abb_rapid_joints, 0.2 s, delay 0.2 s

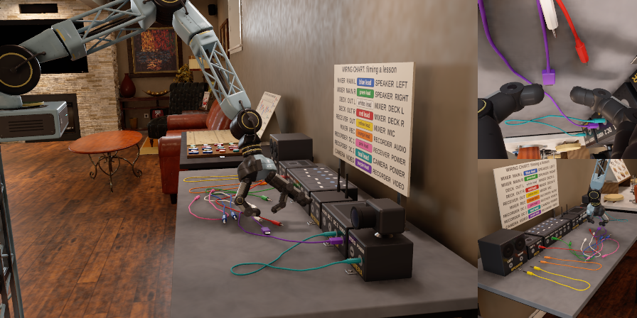R joints -10 62 -27 101 -7 15 12, 719 -238 49, 6 -43 -90, 99 -11 12, 32, tips 0 -29 158, 30 124 157, 0 26 160, -30 123 158. Torso joints 642. Camera 285 -1398 469, 29 94 -20, 95 -30 -3
MoveAbsJ [-10.1,62.2,-27.0,100.9,-6.8,15.0,12.3], vmax, fine, tool0;
g_MoveTo 31.5;
Set_thumb [0.0,-28.6,157.7];
Set_index [30.3,124.5,157.1];
Set_middle [0.0,26.3,160.1];
Set_ring [-30.3,123.2,158.4];
Set_torso [642.1];

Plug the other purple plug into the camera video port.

MoveAbsJ [-10.5,65.9,-27.2,100.5,-6.5,11.8,13.2], vmax, fine, tool0;
g_MoveTo 31.2;
Set_thumb [0.0,-28.5,157.8];
Set_middle [0.0,26.4,160.2];
Set_ring [-30.3,124.7,157.3];
